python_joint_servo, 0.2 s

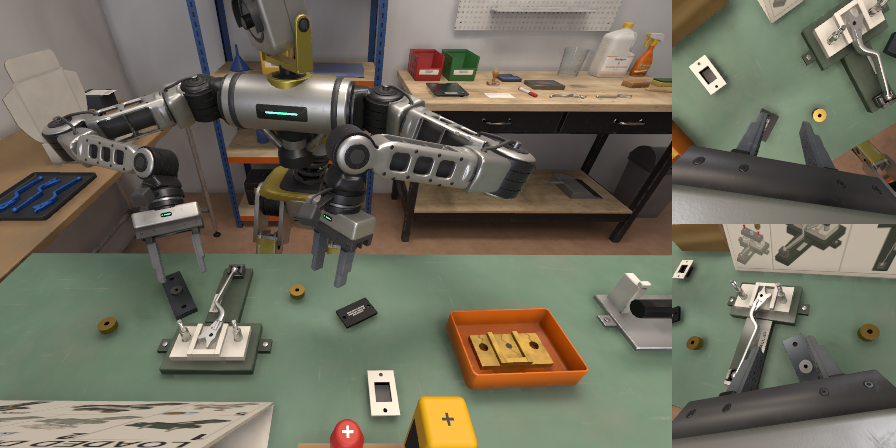R joints 73 55 -81 132 -131 63 49, 435 -105 939, 56 37 -74, 55 -83 0, 60. L joints 81 51 -69 119 -97 94 30, 421 172 982, 21 -11 -97, -57 -82 -3, 46. Torso joints 381. Base. Camera 811 259 1384, -78 -15 -60, -19 98 0
right.servo_j([1.276, 0.964, -1.411, 2.301, -2.279, 1.093, 0.854])
right.gripper.move(0.060)
left.servo_j([1.417, 0.898, -1.211, 2.072, -1.685, 1.636, 0.523])
left.gripper.move(0.046)
torso.move(0.381)
base.move(0.000, 0.000, 0.000)

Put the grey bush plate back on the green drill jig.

right.servo_j([1.271, 1.101, -1.417, 2.276, -2.106, 0.903, 0.555])
left.servo_j([1.418, 0.898, -1.211, 2.072, -1.686, 1.637, 0.523])
